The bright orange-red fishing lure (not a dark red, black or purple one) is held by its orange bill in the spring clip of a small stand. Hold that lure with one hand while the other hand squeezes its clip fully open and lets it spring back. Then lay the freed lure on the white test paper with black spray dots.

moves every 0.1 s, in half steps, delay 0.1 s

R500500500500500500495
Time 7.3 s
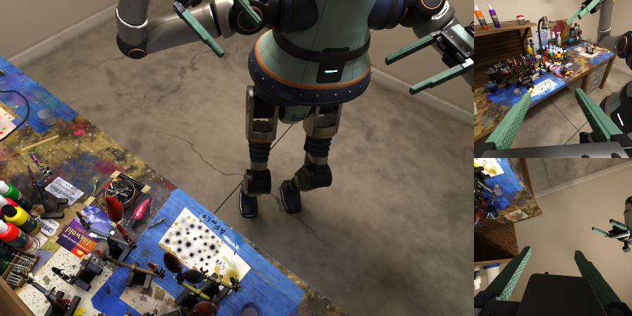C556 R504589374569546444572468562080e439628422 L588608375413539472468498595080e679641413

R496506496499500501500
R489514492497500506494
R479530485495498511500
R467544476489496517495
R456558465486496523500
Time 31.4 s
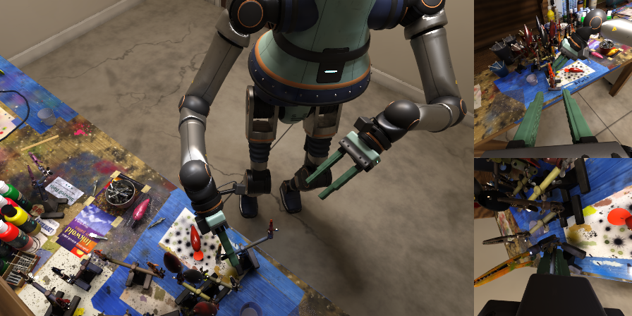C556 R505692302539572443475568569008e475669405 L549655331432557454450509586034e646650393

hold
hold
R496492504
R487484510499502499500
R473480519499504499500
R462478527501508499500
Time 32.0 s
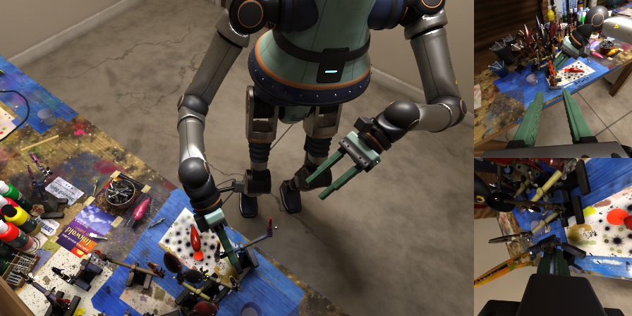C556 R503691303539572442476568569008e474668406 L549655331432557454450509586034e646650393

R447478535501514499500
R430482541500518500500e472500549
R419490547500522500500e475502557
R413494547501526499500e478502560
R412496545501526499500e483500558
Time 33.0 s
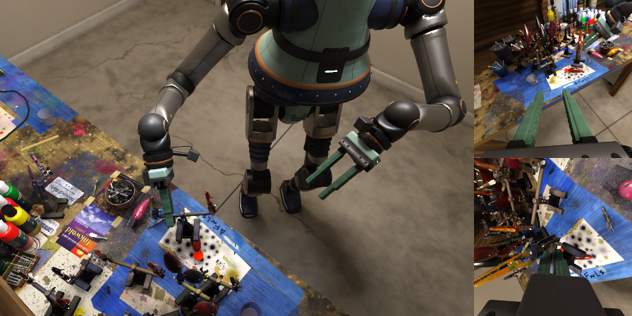C556 R463685323514572432504568573008e463668430 L549655331432557454450509586034e646650393

R400502500500528500500e493494496
R402506494500526500500e496496485
R405510486500526500500
R409514479500528500500
R419520474500524500500
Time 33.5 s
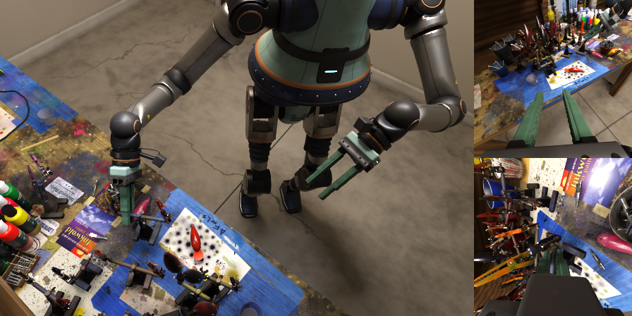C556 R437687323497572431522568570008e461666429 L549655331432557454450509586034e646651393

R433526474500520500500
R452532478500514500500
R469532484500510500500e510502476
R484528490
R497522494
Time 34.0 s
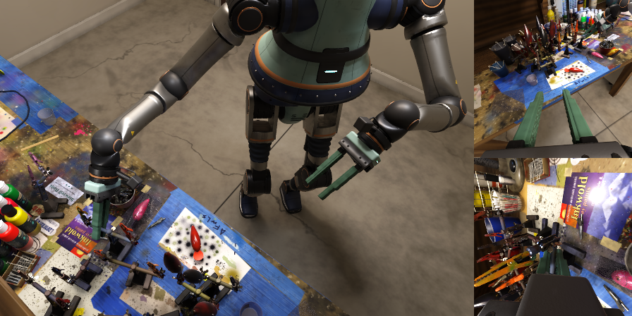C556 R420694317485572433533568566008e460664420 L549655331432557454450510586034e646650393

R501514499
R501508501500500500522
R501508501
hold
hold
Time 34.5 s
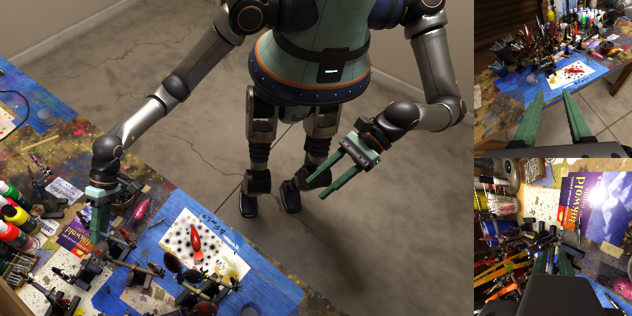C556 R420698316485572432534568565023e461664420 L549655331432557454450509586034e646650393

R501498501
R501494504
R503488511500500500507
R505478521
R506466531499498499515
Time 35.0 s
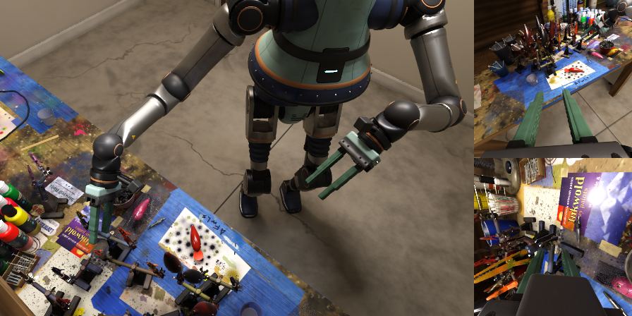C556 R420697317485572433534568565035e461664421 L549655331432557454450509586034e646650393

R509454539496498499500
R513446544496496499500e498504540
R513446541496496499500e501504534
R510452532494496497500
R509464522494496497500
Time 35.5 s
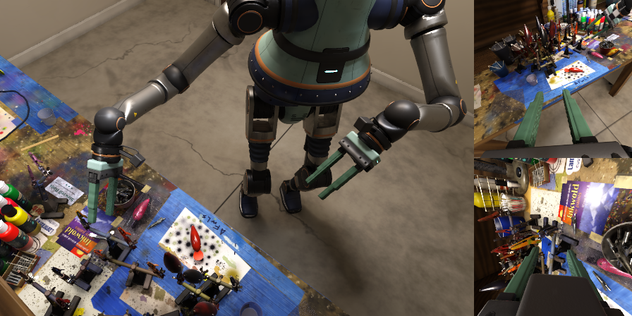C556 R423684327487570430533570564050e460665431 L549655331432557454450509586034e646650393

R507476515
R504488507
hold
hold
hold
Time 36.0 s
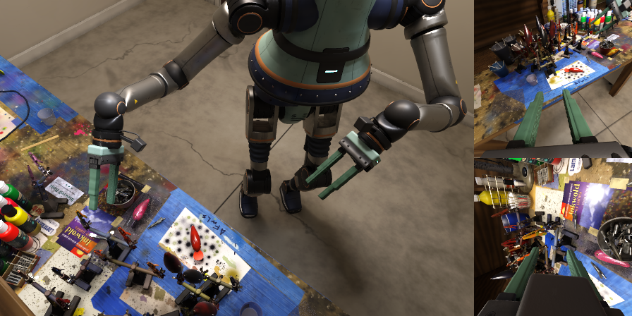C556 R424678331489568428532571562050e460665434 L549655331432557454450510586034e646650393

hold
hold
hold
hold
hold
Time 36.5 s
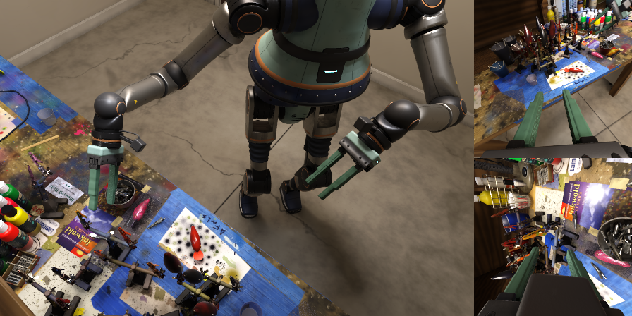C556 R424678331489568428532571562050e460665434 L549655331432557454450510586034e646650393

hold
hold
hold
hold
hold
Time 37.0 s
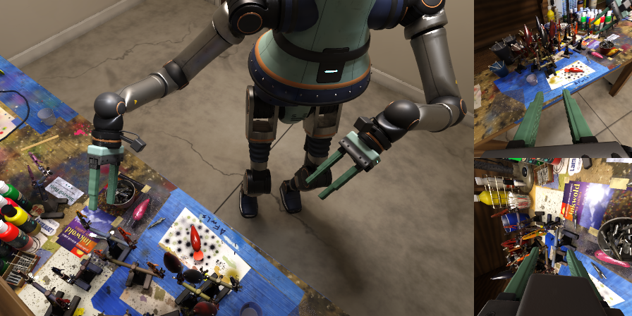C556 R424678331489568428532571562050e460665434 L549655331432557454450510586034e646650393

done
